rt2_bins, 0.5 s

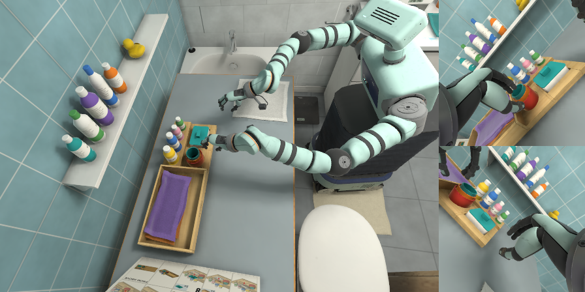R 765 80 926, 38 -2 -93, 93 -4 38, 30, tips 13 18 104, 18 61 105, 3 60 105. L 833 258 927, 36 -12 -93, -88 28 -37, 30, tips 13 -18 105, 18 -61 105, 4 -60 106. Base. Camera 730 694 1693, 8 -49 -86, -99 3 -11

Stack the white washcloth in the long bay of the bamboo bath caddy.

0 105 99 120 130 139 123 83 128 118 128 128 138 128 128 138 128 102 101 120 131 139 131 82 128 138 128 128 118 128 128 118 128 128 128 128
